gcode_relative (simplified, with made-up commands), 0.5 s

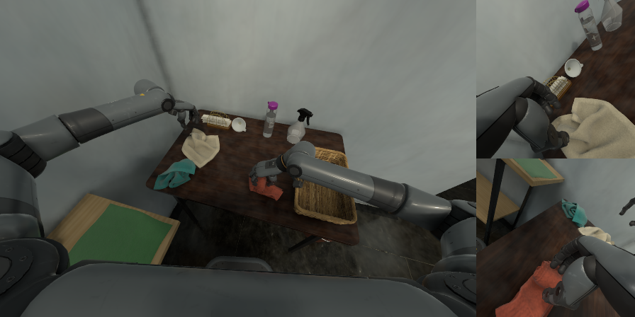R 451 -82 765, 0 -1 -100, 14 99 -1, 36, tips 17 21 124, 26 73 125, 6 73 125, -15 74 121. L 675 246 878, -1 -1 -100, -85 53 0, 41, tips 17 -18 124, 26 -76 125, 6 -76 125, -15 -76 121. Base. Head 3 53. Camera 125 4 1357, 60 3 -80, 5 -100 0

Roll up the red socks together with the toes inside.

T1 G91 G1 X1.5 Y5.1 Z40.9 A-8.4 B1.2 C-0.2 S52.1
T1 M100 (thumb) -0.1 -4.4 0.0
T1 M100 (index) 0.4 3.4 0.0
T1 M100 (middle) 0.0 4.4 0.0
T1 M100 (ring) -0.4 4.3 0.1
T2 G91 G1 X0.0 Y0.0 Z0.0 A0.0 B0.0 C0.0 S41.7
